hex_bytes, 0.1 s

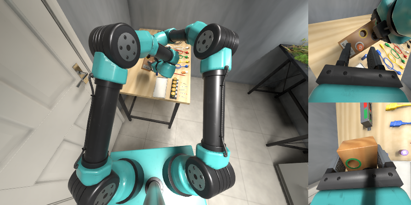R -16 467 803, -24 69 69, 92 39 -8, 75. L -11 478 656, -47 31 82, 83 -16 53, 45. Camera 1488, 0 84 55, 100 0 0

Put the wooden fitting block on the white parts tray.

7A586A7F47A87887E34F18157AA7F57B075D88F7FC
